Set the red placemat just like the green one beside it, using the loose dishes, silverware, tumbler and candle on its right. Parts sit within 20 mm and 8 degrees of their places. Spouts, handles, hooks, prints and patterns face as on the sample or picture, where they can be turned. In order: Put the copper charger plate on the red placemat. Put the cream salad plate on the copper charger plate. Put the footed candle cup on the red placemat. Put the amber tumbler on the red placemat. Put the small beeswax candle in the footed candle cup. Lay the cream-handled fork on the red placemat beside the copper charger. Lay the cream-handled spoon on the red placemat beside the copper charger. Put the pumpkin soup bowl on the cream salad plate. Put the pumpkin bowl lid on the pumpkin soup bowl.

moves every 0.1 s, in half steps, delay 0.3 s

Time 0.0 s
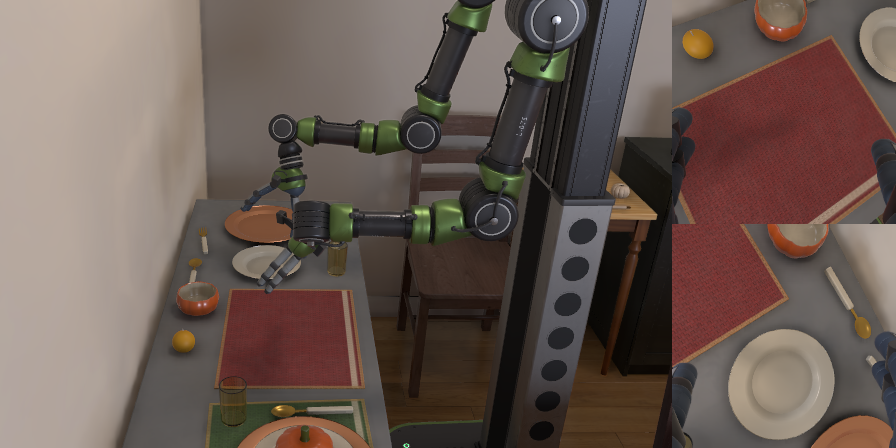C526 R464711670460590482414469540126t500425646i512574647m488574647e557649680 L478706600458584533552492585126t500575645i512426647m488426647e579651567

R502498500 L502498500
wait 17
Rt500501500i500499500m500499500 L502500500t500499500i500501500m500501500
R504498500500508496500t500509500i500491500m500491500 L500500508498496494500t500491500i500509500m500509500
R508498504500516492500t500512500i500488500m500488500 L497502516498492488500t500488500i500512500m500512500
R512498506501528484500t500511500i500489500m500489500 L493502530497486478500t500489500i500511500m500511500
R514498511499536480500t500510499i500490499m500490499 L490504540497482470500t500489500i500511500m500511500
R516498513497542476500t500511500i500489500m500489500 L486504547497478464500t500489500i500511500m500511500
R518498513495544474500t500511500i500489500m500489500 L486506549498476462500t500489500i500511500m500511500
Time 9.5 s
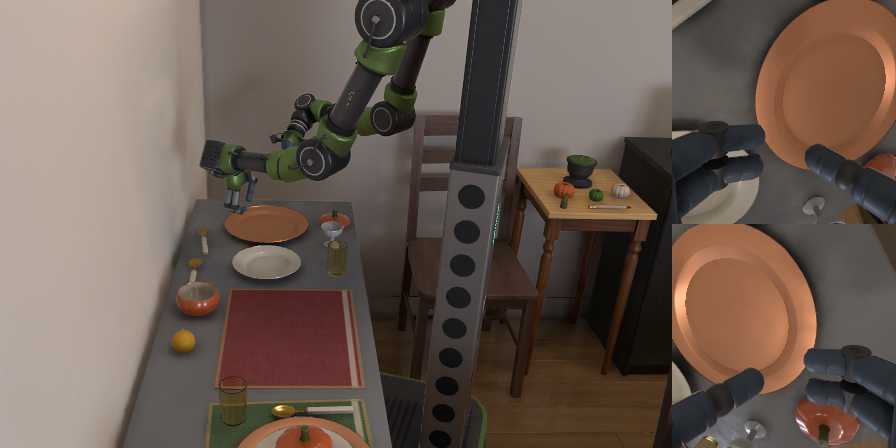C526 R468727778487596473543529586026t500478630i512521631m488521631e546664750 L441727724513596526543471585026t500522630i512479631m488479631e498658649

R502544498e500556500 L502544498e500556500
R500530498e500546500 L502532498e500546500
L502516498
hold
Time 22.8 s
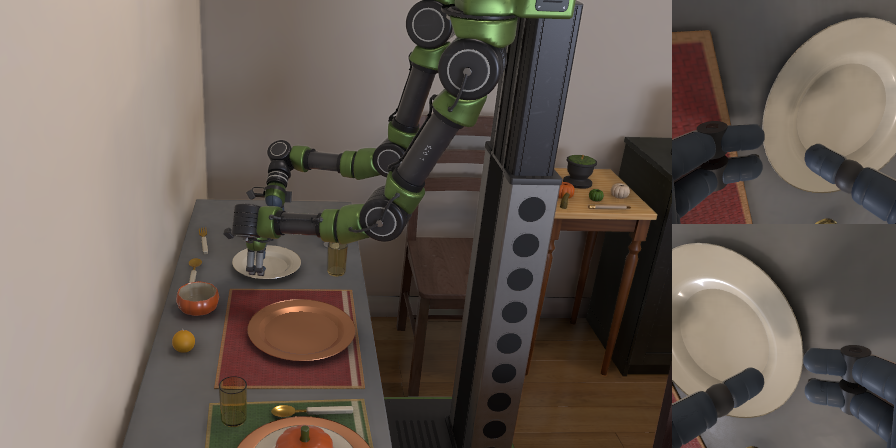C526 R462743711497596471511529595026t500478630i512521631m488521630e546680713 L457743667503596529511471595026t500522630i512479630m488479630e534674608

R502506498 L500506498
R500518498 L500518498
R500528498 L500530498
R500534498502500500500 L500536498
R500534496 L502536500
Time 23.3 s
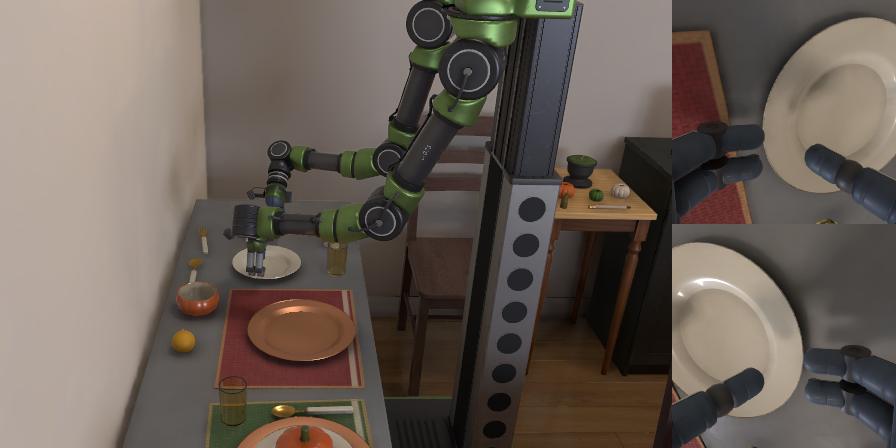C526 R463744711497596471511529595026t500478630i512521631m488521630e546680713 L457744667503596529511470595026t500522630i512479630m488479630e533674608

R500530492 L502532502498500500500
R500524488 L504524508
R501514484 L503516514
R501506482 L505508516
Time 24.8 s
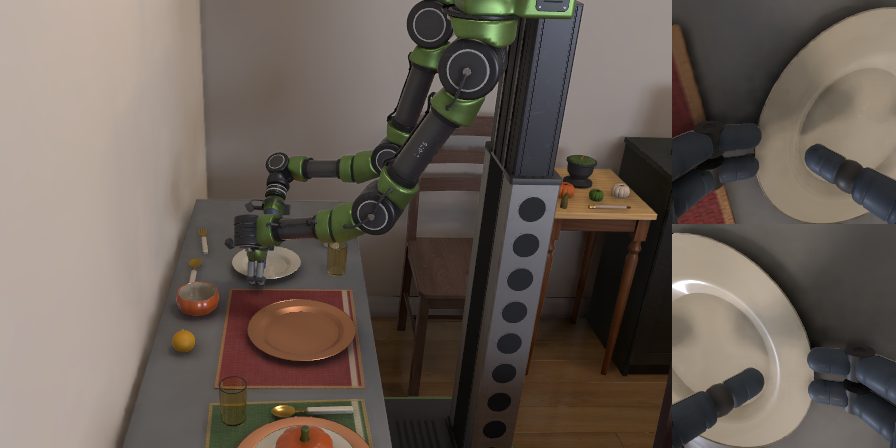C526 R462752707497596472511528595028t500478630i512523631m488523631e544679713 L458752670503596528511471595028t500522630i512477631m488477631e529671610

R503432476500492500500i500494498 L515432483502492502500i500505498m500507498
R510430450500488500500i500493498m500494498 L526430455500488500500
R519438423500484500500i500493497m500494497 L537436429500486500500i500506498m500507497
R526456399498484500500 L544454408500484500500i500506498m500508497
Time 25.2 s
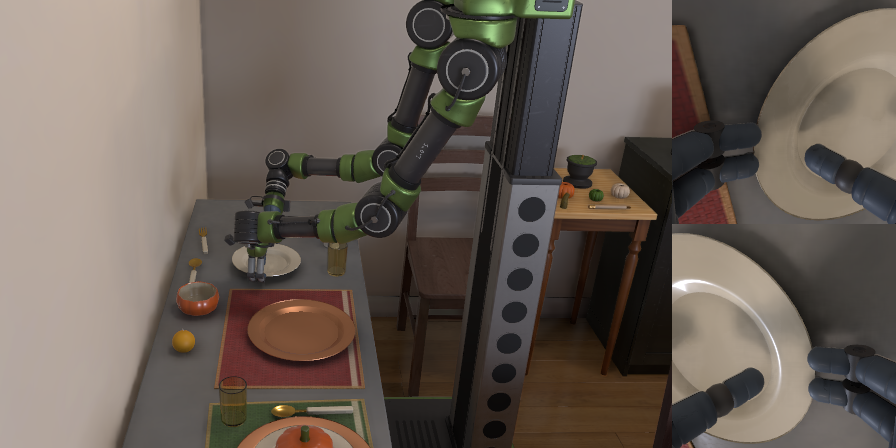C526 R462747707497596471511529595028t500478630i512524632m488523632e545680712 L458748670503596529510471595029t500522630i512477632m488476632e531673610

R529470387498484500500i500492497m500494497 L550470396500484500500i500506497m500508496
R531486381498484500500i500492497m500494497 L550484390500484500500m500508496
R531494379500482500500 L553492388500484500500m500509496
R531498377500482500500m500494497 L553498388500484500500i500506497
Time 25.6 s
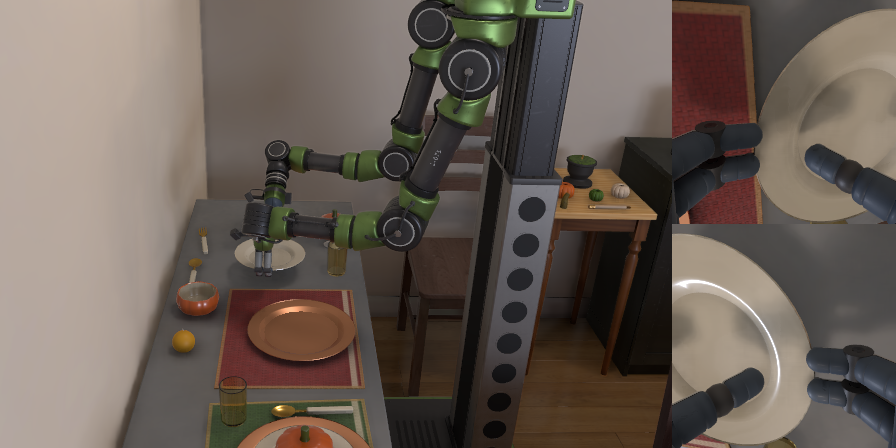C526 R464739696499596472503528596028t500478630i512523631m488522631e549680710 L463739659501596529503471596028t500522630i512478632m488477632e543677604

R531500377498482500500i500492497 L552500390500484500500
R531500377498484500500i500492496m500494497 L552500390500484500500
R533500377498484500500i500491496m500493497 L552500390500484500500i500506497m500509496
R533500377498484500500 L552500390500484500500
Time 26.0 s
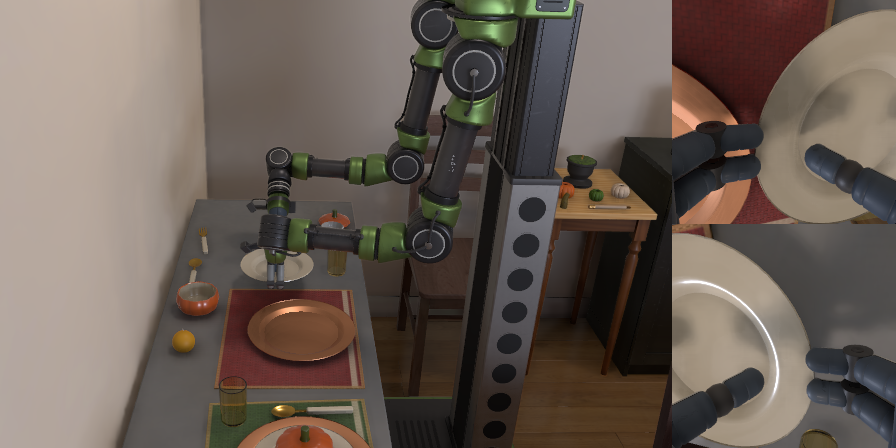C526 R469738678502596472495528596027t500478630i512522631m488522631e553681707 L471738641498596529494471596027t500522630i512478631m488478631e557681598

R533500375498484500500 L552500390500484500500
R533502375498482500500 L550502390498484500500
R533502375498482500500 L550502390498484500500m500509497
R533502375498482502500m500493498 L550502392498484500500
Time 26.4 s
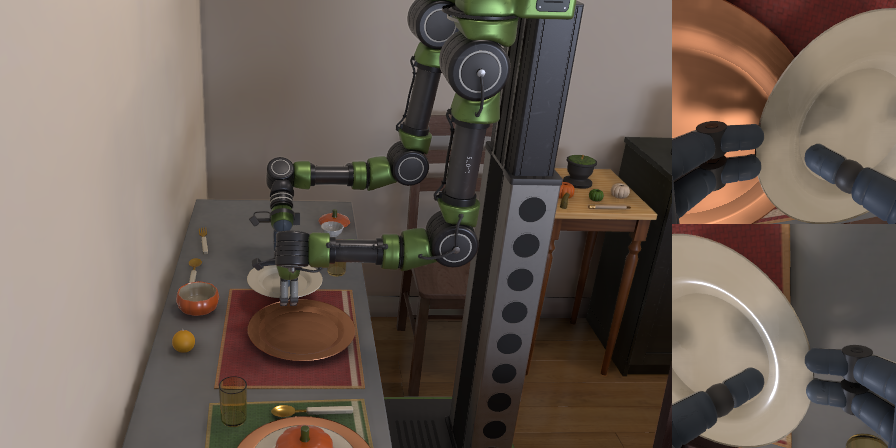C526 R473738660504596472487528595027t500478630i512522630m488522630e554681705 L479739623495596529486470594027t500522630i512479630m488478630e568682596

R533504379498484502500i500491497 L550504394500484500500i500506498
R530512389498486500500 L546512406500486500500
R526522403498486500500 L541524420498488500500
R517534429498488500500 L530538445498490500500m500510497
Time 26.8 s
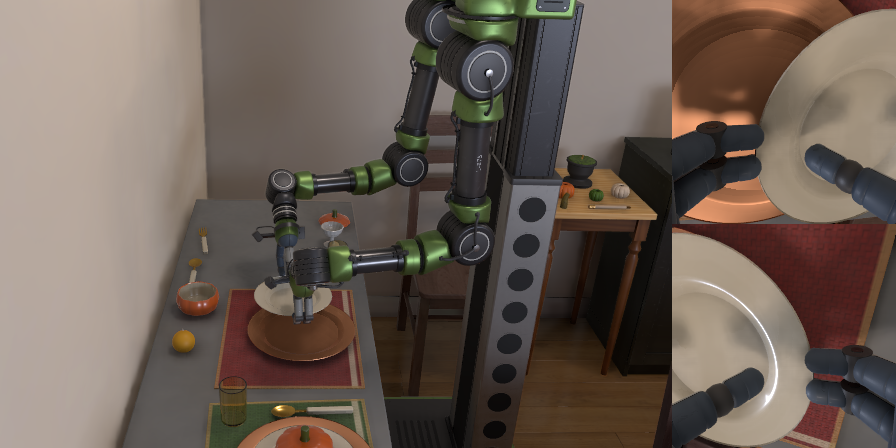C526 R478739642507596473478528593027t500478630i512522630m488521630e552681703 L486739605493596528478471593027t500522630i512479630m488478630e576681598

R512544454 L519546469498492498500
R507542476 L510546490
R504536488i500491497 L506538500
R504522492
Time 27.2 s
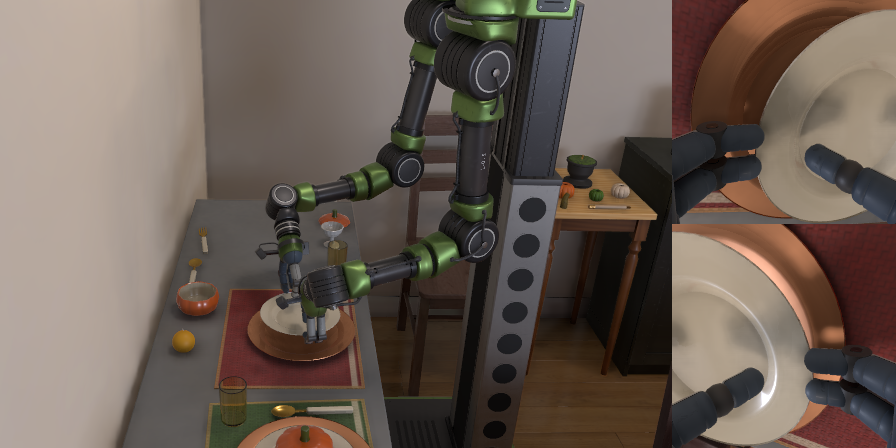C526 R481743628509596473472528592026t500478630i512522630m488521631e548680699 L492743592491596528471471591027t500522630i512479630m488478630e578681601

L502510506i500506499
hold
hold
Ri500491497
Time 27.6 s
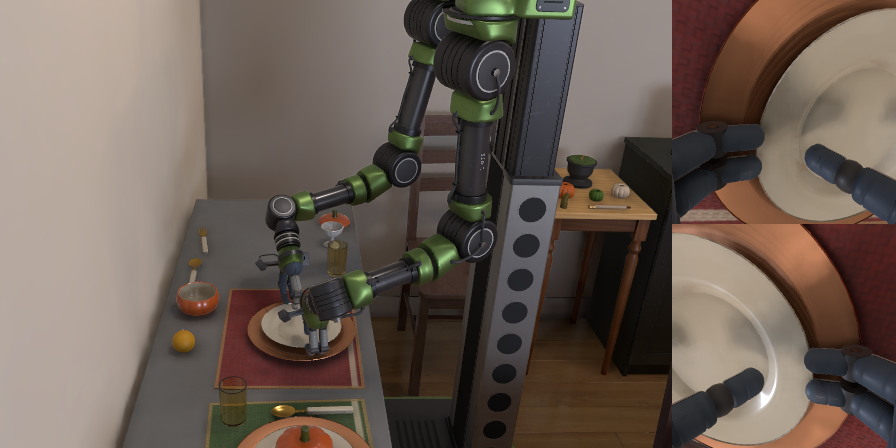C526 R482749627509596473471529591026t500478630i512521630m488521631e546679697 L493749591491596528470471591026t500522630i512479630m488478631e577681601

hold
R502496500 L502498502
R498496510 L504496492
R495492518 L509494482i500505498
R493490526 L509490474
R493484526m500498499 L509484474i500499499
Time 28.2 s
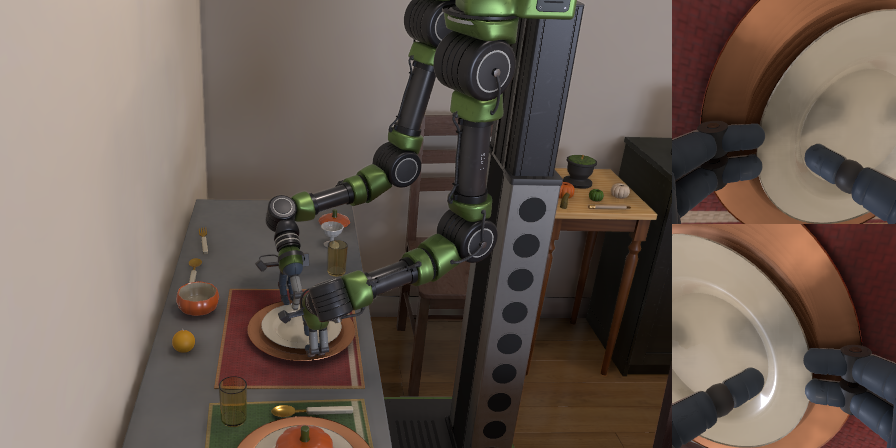C526 R482749627509596473471529591025t500478630i512521630m488520630e546679697 L494750591491596527470471591026t500522630i512480631m488479631e577681601

R495480524500498500500i500499499m500503501 L509480478i500496501m500502498
R497474516i500506502m500505502 L507472484498496502500m500494502
R500462510i500507503m500505502 L504460490496492506500m500492503
R502456504i500507502 L499448484492482512500i500498501
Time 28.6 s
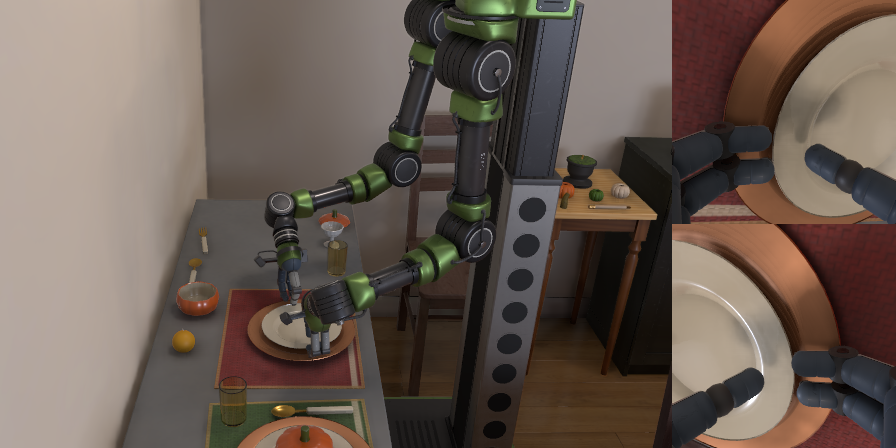C526 R480748631509596472471529591019t500478630i512513628m488515629e546680698 L495748587491596528470471591020t500522630i512483629m488487628e577681601

R502456502 L491438470485474519500
R502466502m500501500 L484436451481466523500
R502478502 L475438437479462525500m500499500
L471442427477460525500
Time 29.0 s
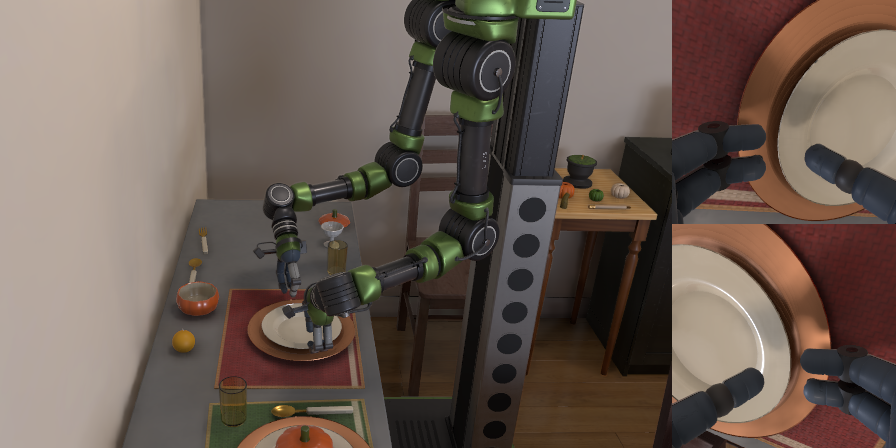C526 R480742632509596473470529591025t500478630i512520630m488520631e547680699 L495742585486596524466472590025t500522630i512480630m488481630e579681602

L469446423475460523500
L467448421473460523500
L467450421471460521500
L467450421471460521500
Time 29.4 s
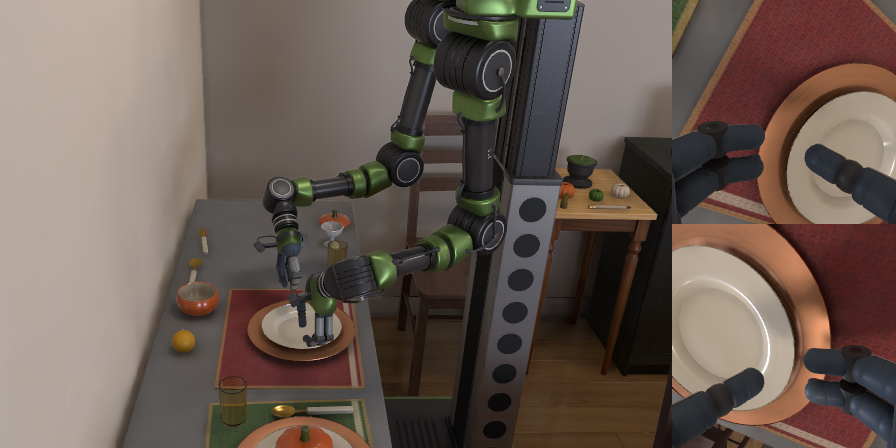C526 R480739632509596473470529591026t500478630i512521630m488521631e548680699 L491733575470595509452477584026t500522630i512479631m488479630e584680607

L467450421469460519500
L467448421469460519500
L467450421467458517500
L465450421467458515500
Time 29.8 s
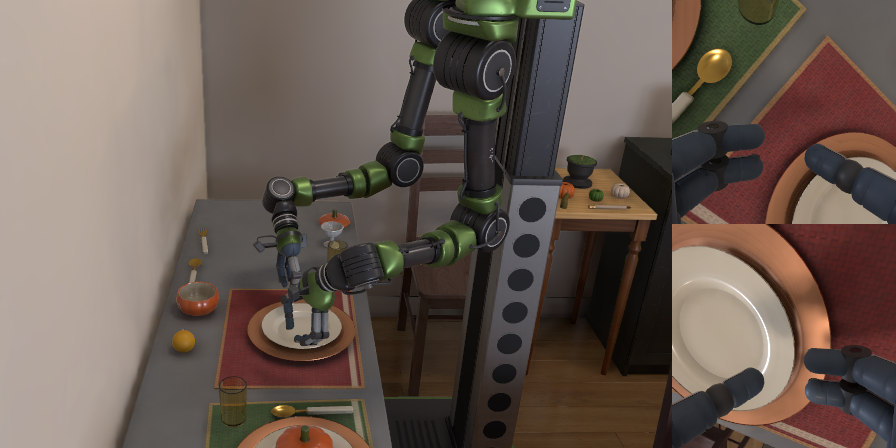C526 R480739632509596473470529591026t500478630i512521630m488521631e548680699 L485725561460591487436483575026t500522630i512479631m488479630e585679609

L465450421465460513500
L463450420465460513500
L463450422466460511500
L463452422466460509500
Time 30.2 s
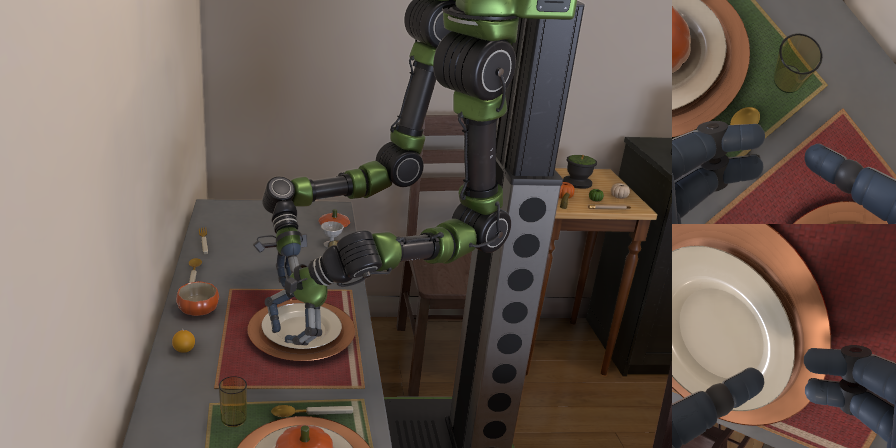C526 R480739632509596473470529591026t500478630i512521630m488521631e548680699 L479717548459583463422489562026t500522630i512479631m488479630e586679609

L463450422466460507500
L465452427466462505500
L469456435470466505500
L474462445474472503500
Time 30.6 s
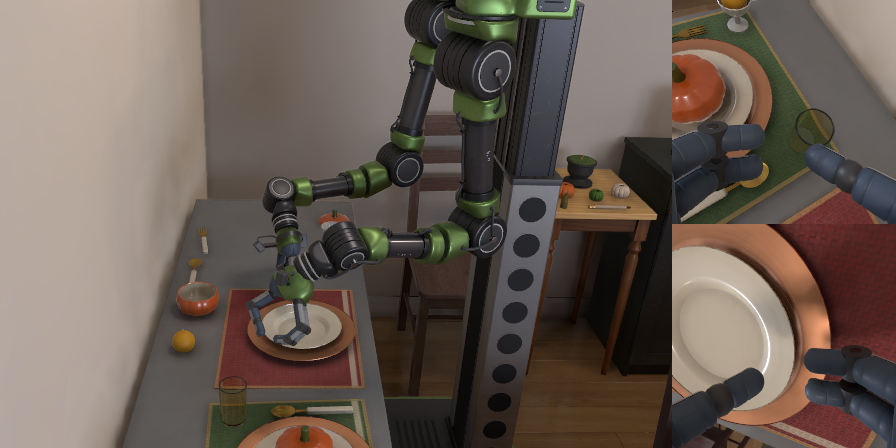C526 R480739632509596473470529591026t500478630i512521630m488521631e548680699 L474709535466573440411495545026t500522630i512479631m488479630e583680604

L480472457480478501500
L487478469484484501500
hold
hold
